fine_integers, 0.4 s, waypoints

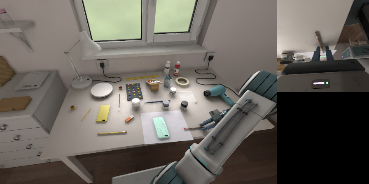R 326 -325 768, 10 71 -70, -99 13 0, 18. Base. Head -11 42. Camera 5 134 1421, 72 -14 -67, -20 -98 0
32588,-32492,76814,-16239,18473,6745,1829,0,0,0,-1967,7396

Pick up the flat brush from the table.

32603,-32523,76512,-16254,18500,6719,1829,-2,0,-3,-1972,7398
